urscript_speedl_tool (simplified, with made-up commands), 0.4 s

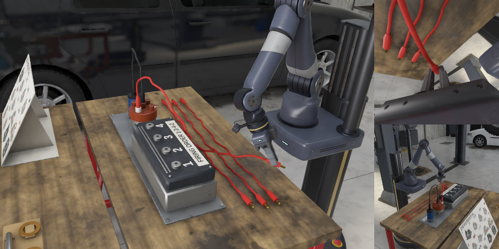R 305 678 997, 46 87 -17, 29 3 96, 15. Base. Camera 779, 2 49 87, 100 -3 0

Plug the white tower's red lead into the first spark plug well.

speedl(in_tool([0.024, -0.071, -0.129, 0.00, 0.68, -0.14]), a=5)
rq_move(254)
set_base([0.000, 0.000, 0.000])
